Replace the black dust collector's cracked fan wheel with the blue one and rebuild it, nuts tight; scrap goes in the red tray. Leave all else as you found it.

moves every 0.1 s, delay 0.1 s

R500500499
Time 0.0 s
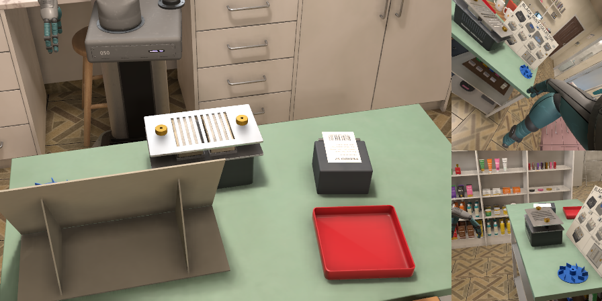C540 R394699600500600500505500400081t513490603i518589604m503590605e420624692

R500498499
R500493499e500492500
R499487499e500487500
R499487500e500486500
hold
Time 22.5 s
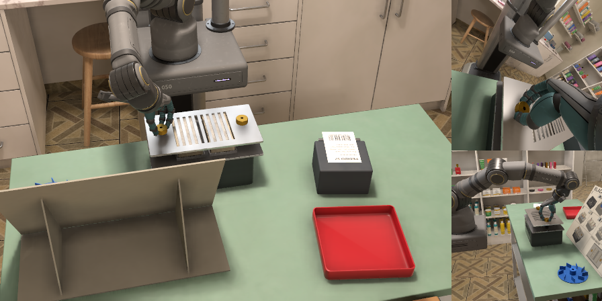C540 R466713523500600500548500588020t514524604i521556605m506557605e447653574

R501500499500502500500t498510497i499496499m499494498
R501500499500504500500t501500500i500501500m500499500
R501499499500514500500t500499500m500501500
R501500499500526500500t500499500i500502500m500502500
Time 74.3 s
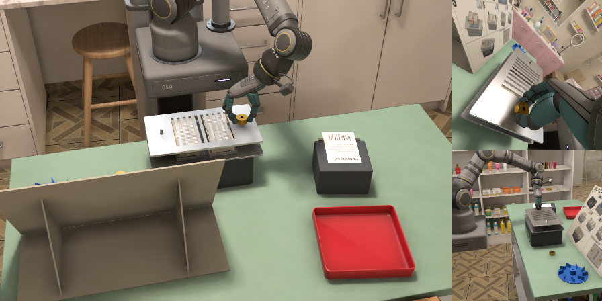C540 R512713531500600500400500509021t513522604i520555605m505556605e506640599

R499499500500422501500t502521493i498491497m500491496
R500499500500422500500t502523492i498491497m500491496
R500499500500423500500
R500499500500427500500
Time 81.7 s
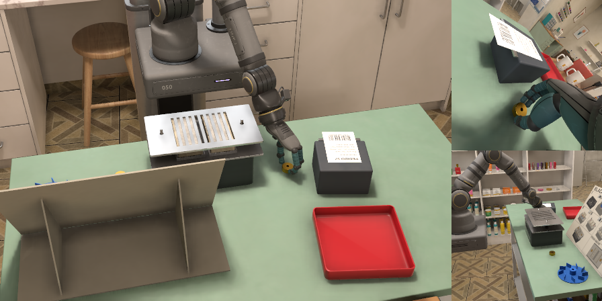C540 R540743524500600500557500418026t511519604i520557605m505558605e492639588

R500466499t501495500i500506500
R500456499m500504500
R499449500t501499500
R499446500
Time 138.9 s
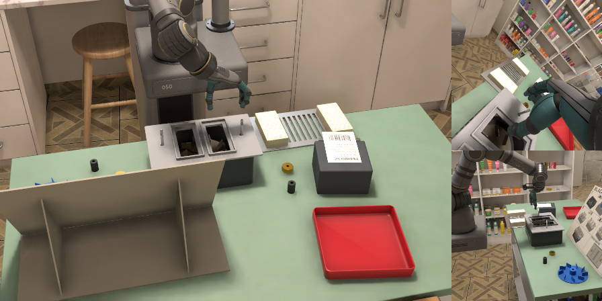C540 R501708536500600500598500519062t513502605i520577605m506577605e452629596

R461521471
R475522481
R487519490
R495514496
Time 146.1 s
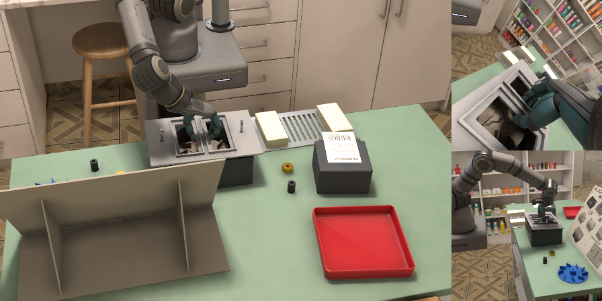C540 R489721528500600500598500519026t512520604i519559605m505559605e445639586

R499473499
R499473499
R499475500
R500480500
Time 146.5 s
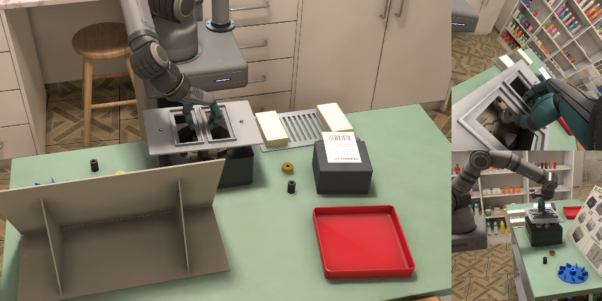C540 R489713527500600500598500519026t512520604i519559605m505559606e446637589

R500485500
R500490499
R500494499
hold
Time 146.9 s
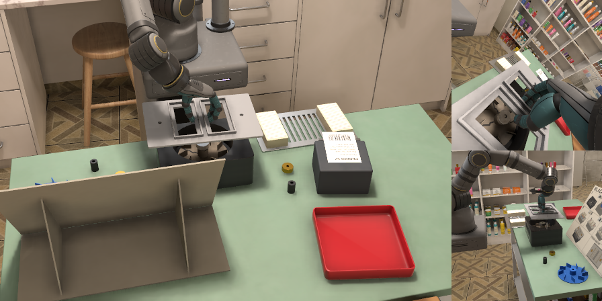C540 R489709527500600500598500519026t512520604i519559605m505559606e447635591

R500498500
hold
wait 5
R510489507
R522480514
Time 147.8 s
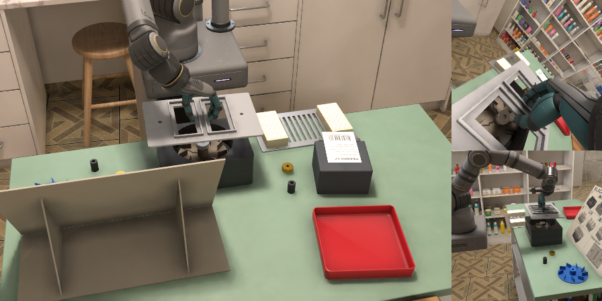C540 R489708527500600500598500519026t512520604i519559605m505559606e447635591

R537475523499500499500
R549478530
R555484534499499499500
R559490536t501522493i499487497
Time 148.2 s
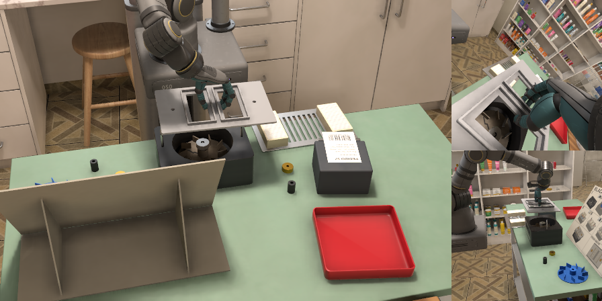C540 R498702533500600499598500519026t512520604i519559605m505559606e452630596

R560495536
R560500537
R560505537499499499500
R559511536
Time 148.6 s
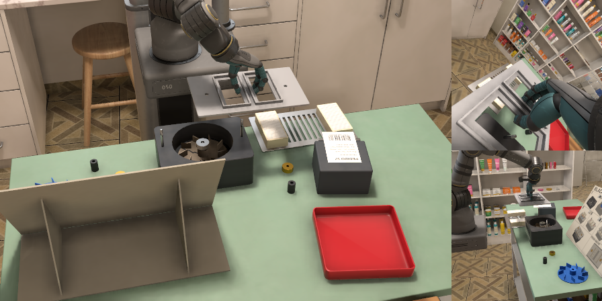C540 R518700544500600499598500520026t512520604i520559606m505559606e459625601

R557517535
R555524534
R551533532499499498500
R547541529
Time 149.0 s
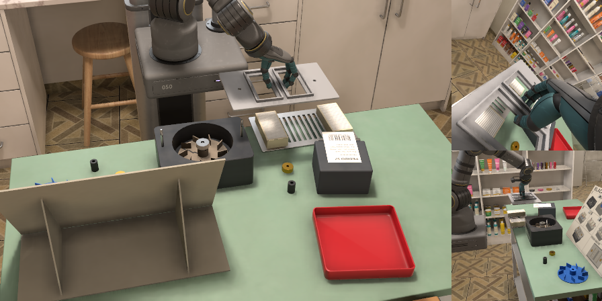C540 R536705555501600498598500520026t512520604i520559606m505559606e464625601

R539550524
R531557519
R521559513499500499500
R513557508
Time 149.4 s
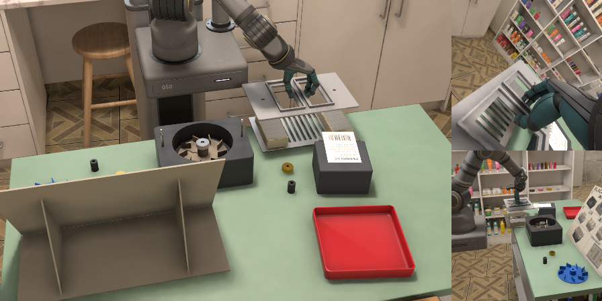C540 R550720564502600497598499521026t512520604i520559606m505559606e469630591

R506545504
R502532502
R500519500
R499511500
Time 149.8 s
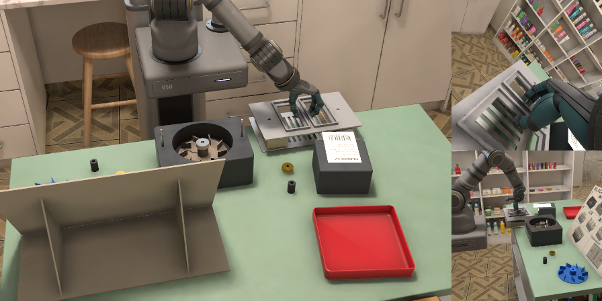C540 R554736566503600497598498521026t512520604i520559606m505559606e472638582

hold
hold
hold
Rt502517495i499490497m500490496
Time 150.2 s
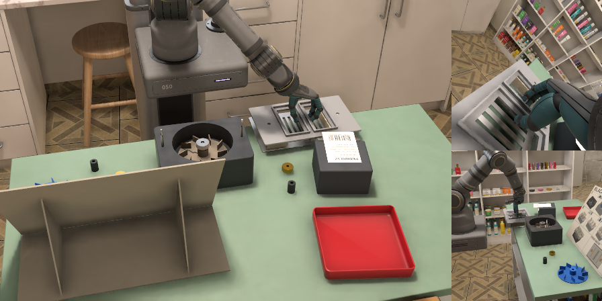C540 R554738566503600496598498521026t512520604i520559605m505559606e473640580

R499498499t500506499i500497499m500497499
R499494499t500499500i500501500m500501500
R499488500t500499500i500502500
R500479500t500499500i500502500m500502500
R499471500500503500500t500498500i500502500m500502500
R499463499500519500500t501494500i500507500m500507500
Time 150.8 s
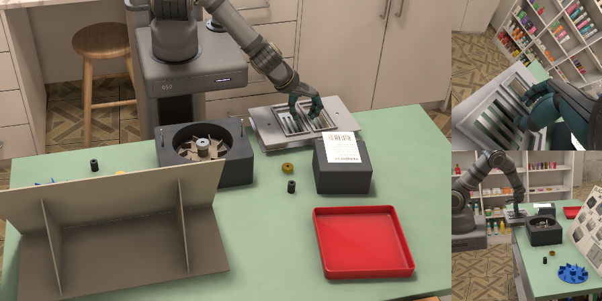C540 R554735566503600496598498521030t511518604i520560605m505560606e472638582

R497458498500536500500t501489500i500511500m500511500
R494458497500546500500t501489500i500511500m500511500
R492462496500547500500
R490467494500545500500
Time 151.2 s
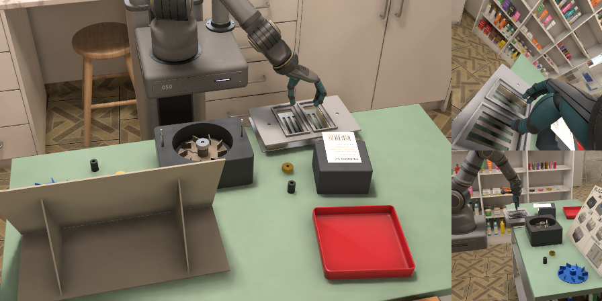C540 R553723565501600496600499492049t512509604i520570606m505570606e473628596

R489470493500540499500
R489472492500537499500
R487474492500534499500
R486476491500533499500
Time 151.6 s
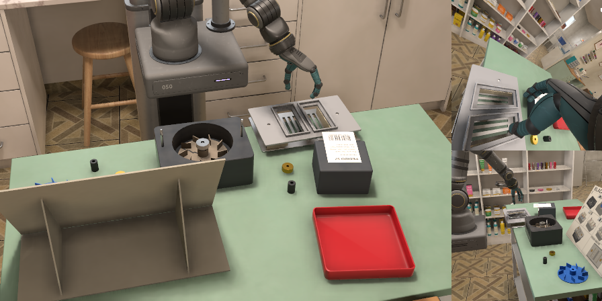C540 R550714564499600496586499448056t513505604i520573605m505574606e477621616

R481476487500539499500
R475476483500547499500
R469475478500555499500
R464476475499560499500
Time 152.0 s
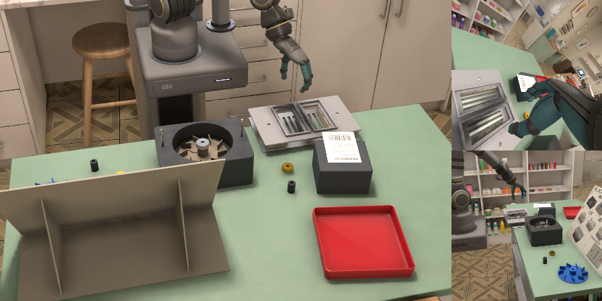C540 R544707561498600498558500419056t513505604i520573605m505574606e474620623

R460480473499564500500
R458484473499565500500
R456489473500566500500
R455492473500566500500
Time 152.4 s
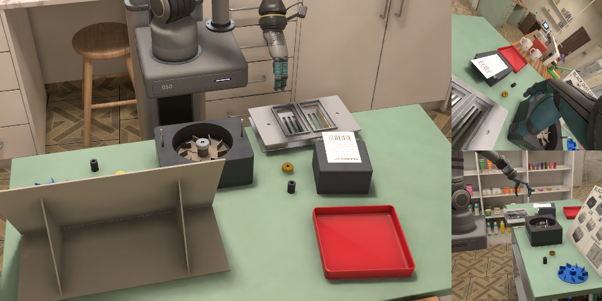C540 R532700553498600500496499400056t513505604i520573605m505574606e475620622

R455496473500566500500
R455499473500565500500
R455502474500565500500
R454504474500565500500e523517463
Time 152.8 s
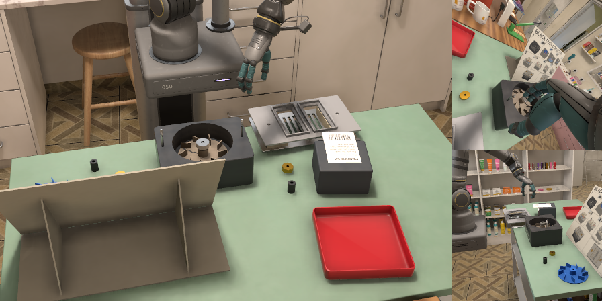C540 R519698545499600500431500428056t513505604i520573605m505574606e481622614

R455506474500565500500
R455507474500565500500
R456509474500564500500
R456510474500564501500
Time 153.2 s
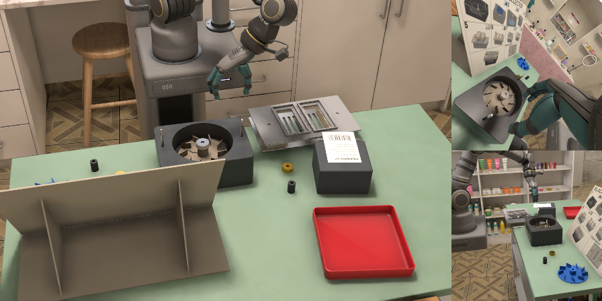C540 R504699537500600501400500491056t513505604i520573605m505574606e487628602

R461512477500557501500
R468512481500547501500
R478510488499532500500
R488506493499518500500
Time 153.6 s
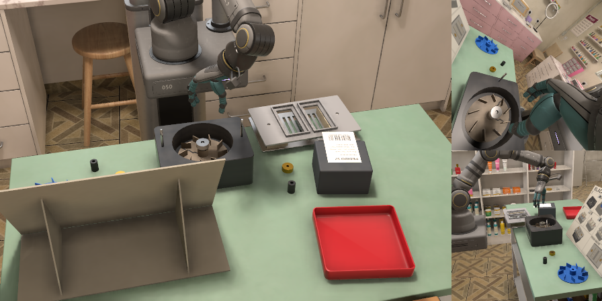C540 R492703529500600501416499554056t513505604i520573605m505574606e489637588

hold
hold
hold
hold
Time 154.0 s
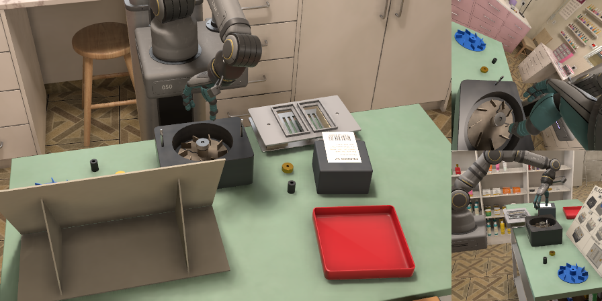C540 R489704527500600500425500566056t513505604i520573605m505574606e488640585

R499502500
R499509500e499509500
R499518500e499518500
R500527500e499526499
R500532500e500529499
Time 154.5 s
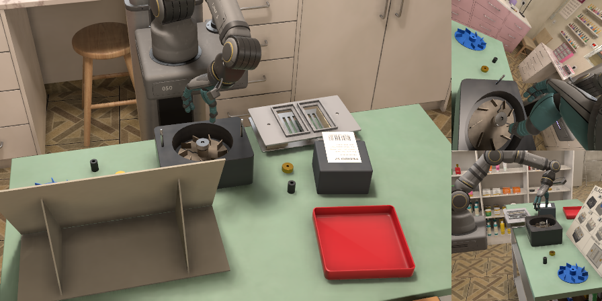C540 R489707528500600500425500566056t513505604i520573605m505574606e488642585

R500532500e500530499
R499531500e500530500
R499525500e500529501
R499517500e500522501
